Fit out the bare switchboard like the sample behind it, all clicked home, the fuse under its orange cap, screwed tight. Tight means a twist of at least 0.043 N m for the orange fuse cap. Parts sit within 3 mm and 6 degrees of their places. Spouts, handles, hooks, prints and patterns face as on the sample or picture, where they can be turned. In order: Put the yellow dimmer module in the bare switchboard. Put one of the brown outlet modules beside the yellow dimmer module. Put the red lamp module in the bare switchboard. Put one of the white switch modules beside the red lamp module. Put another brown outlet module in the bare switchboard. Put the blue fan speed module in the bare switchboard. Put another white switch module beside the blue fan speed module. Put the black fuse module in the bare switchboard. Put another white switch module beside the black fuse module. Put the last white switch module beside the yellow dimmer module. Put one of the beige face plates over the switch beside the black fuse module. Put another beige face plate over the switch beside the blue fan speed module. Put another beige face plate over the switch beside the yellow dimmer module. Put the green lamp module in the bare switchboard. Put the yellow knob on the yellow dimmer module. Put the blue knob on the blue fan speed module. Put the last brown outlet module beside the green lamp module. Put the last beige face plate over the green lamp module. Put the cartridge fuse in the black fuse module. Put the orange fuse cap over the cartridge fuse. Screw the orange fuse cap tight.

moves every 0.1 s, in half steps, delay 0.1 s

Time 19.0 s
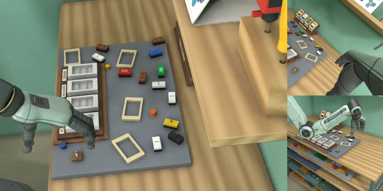C543 R442698429500600500597500526115t519487648i527625649m505626650r484626645e365684472

hold
R500504500
R500516500e500516500
R500532500e500534500
R500544500e499544502
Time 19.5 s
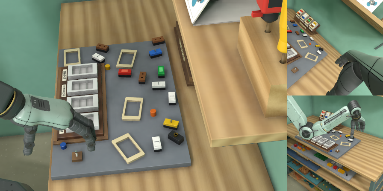C543 R442701429500600500597500526115t519487648i527625649m505626650r484626645e365685472

R500552500e497544503
R500548500e497542503
R500538500e500540500
R500536500e501540498
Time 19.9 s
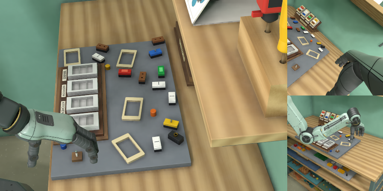C543 R442712429500600500597500526115t519487648i527625649m505626650r484626645e365694473

R500540500e500542500
R500540500e500542500
R499538502e500540500
R499528502e503538497
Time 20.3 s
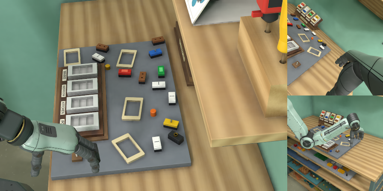C543 R442721429500600500597500526115t519487648i527625649m505626650r484626645e365704473

R500514500e503524497
hold
R500500500
hold
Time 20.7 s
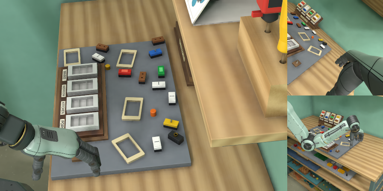C543 R443723429500600500597500526115t519487648i527625649m505626650r484626645e365709472

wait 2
Ri499500500m500497500
Ri497500500m500477497r500485501
Ri494500500m501444479r500454492
Ri494500499m502434451r502427461
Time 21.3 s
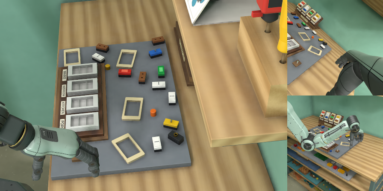C543 R442724429500600500597500526112t519487648i525625649m505612649r484618646e365709472

Rm502453446r503439441
Ri498501499m502481461r503469448
hold
Rr500499491
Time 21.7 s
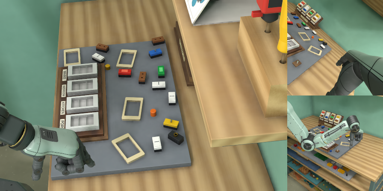C543 R442724429500600500597500526080t520487647i520620650m508553592r487548588e365709472

Rt500501500i499501500m500500498r500501494
R515506516500504500500t500504501i499498500m500500499
R537512539502510501500t500507501i500494500
R556518561504514501500t500509501i500491500
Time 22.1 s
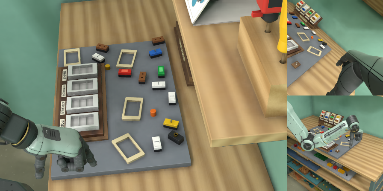C543 R445725431500600500597500523077t520489648i519618650m508552590r487549580e365709473

R570522575504518500500t500511501i500490500
R577524580504520500500t500511500i500490500
R577524580504520500500t500511500i500489500
R576524582504522500500t500510500i500490500
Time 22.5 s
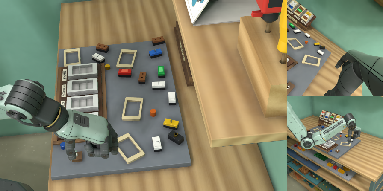C543 R461729448499600504600501510057t520503649i520606650m508552590r487549580e369711481

R576524582503522499500t500510500i500490500
R576524582503520497500t500510500i500496500
R576522582505520498500t500504500i500499500
R577522580505520498500t500511499i501486498m500500498r500500498
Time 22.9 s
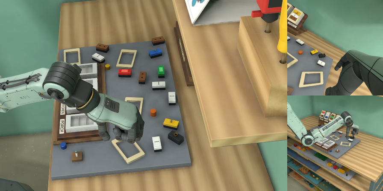C543 R478735465500600507600501494040t520515649i520596650m508552590r487549580e374711490

R577524580503520497500t500499500i500498500m500500501r500499500
R576526582503522497500t500502500m500500501r500499500
R576524582505522498500m500500501r500500501
R573528579505520498500
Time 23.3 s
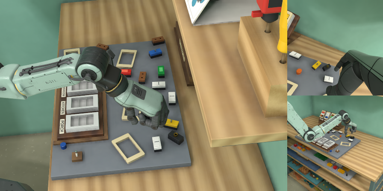C543 R495740483502599511598501478036t520517649i520593650m508552590r487548580e382708497

R569536573503518497500
R552544556501514496500
R534546536501510496500
R517532517
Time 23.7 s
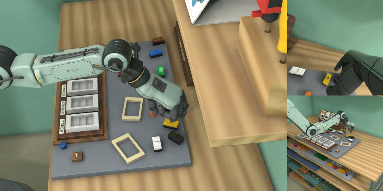C543 R508749498504599513594501467036t520518649i520594650m508552590r487548580e390703503

R504512506
hold
hold
R501508496500502500500
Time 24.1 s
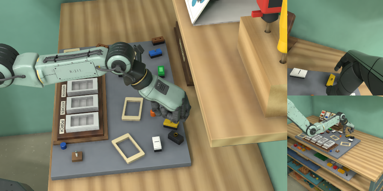C543 R509752499505599513594500465036t520518649i520594650m508552590r487548580e391703505

R502516494
R501520496
R501522498
R500520500
